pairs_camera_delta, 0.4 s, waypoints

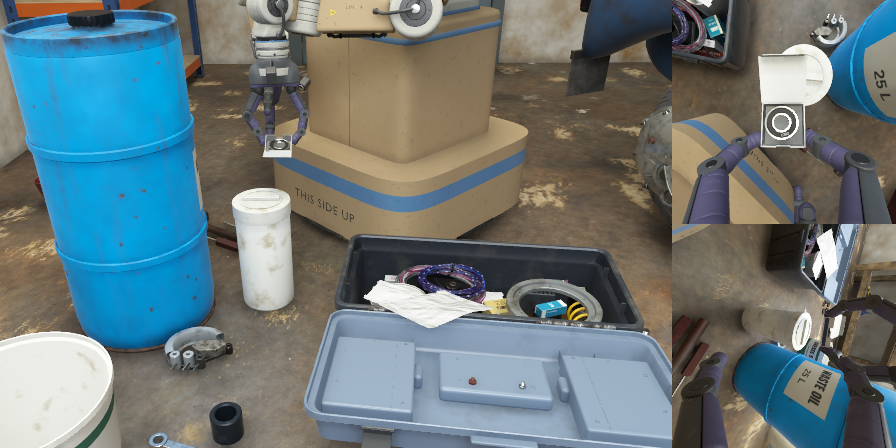R -138 -193 1214, 3 90 -43, 7 -43 -90, 126, tips 0 -75 146, 0 73 147. L -109 -163 1116, 3 94 35, -100 5 -7, 42, tips 0 29 145, 0 -30 146. Camera 684, -2 -88 -47

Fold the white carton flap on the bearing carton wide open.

R: position x=+0 y=+0 z=+0 thumb thumb_x=+0 thumb_y=+0 thumb_z=+0 index index_x=+0 index_y=+0 index_z=+0 | L: position x=+75 y=+30 z=-38 rotation rx=-3.7 ry=+2.0 rz=+0.5 grip=-14 thumb thumb_x=+0 thumb_y=-26 thumb_z=-9 index index_x=+0 index_y=+41 index_z=-18
